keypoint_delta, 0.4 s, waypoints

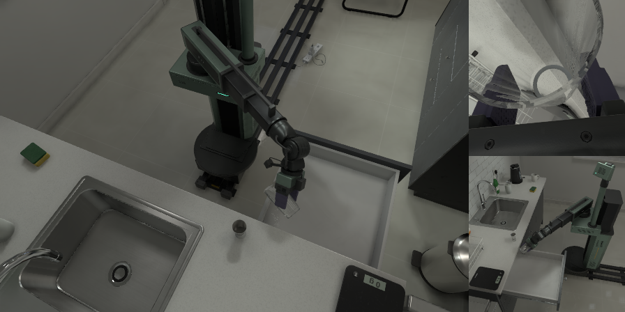R 111 906 358, -15 78 -61, 60 57 57, 61. Camera 1872, -6 86 51, 100 7 0

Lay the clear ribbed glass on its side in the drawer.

R510501503487520529505492491
